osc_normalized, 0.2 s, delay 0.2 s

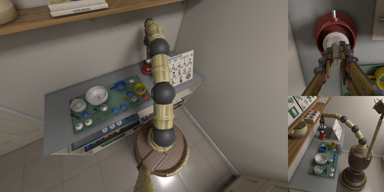R 660 -467 196, -1 0 -100, -97 25 1, 14. Base. Camera 31 140 821, 40 -35 -85, -66 -75 0

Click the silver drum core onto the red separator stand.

[0.000, 0.001, -0.055, 0.000, 0.000, 0.000, 1.00, 0.000, 0.000, 0.000]
